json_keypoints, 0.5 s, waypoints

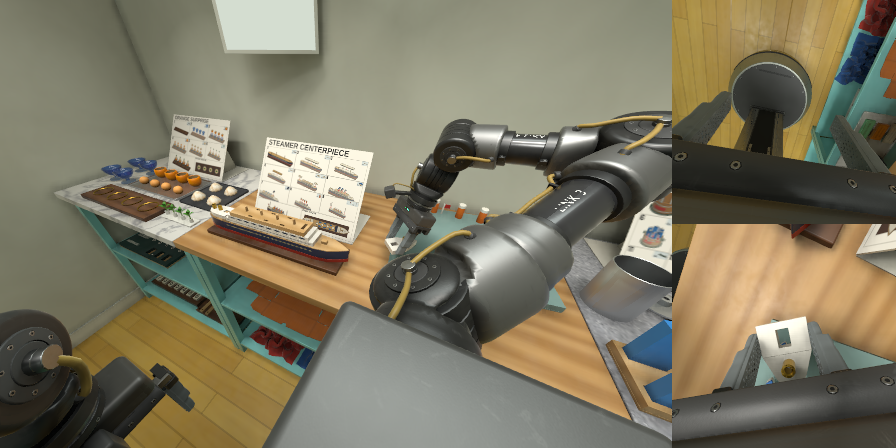R 158 -572 90, 26 22 -94, 65 -76 0, 51. L 316 -20 127, 0 0 -100, 0 -100 0, 110. Base. Head -63 35. Camera 90 -78 490, 37 -73 -58, -89 -45 0
{"right": {"points": [126.6, -598.2, 202.6, 135.0, -544.7, 89.7, 180.9, -598.9, 89.8]}, "left": {"points": [316.1, -20.5, 247.0, 316.2, -85.4, 127.0, 316.1, 44.6, 127.1]}, "base": [0.0, 0.0, 0.000], "head": [-1.099, 0.619]}

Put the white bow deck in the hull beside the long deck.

{"right": {"points": [247.4, -541.7, 213.6, 279.5, -501.6, 100.9, 295.1, -560.8, 100.9]}, "left": {"points": [316.3, -20.6, 247.0, 316.4, -85.6, 127.0, 316.2, 44.4, 127.0]}, "base": [-0.2, 0.1, 0.000]}
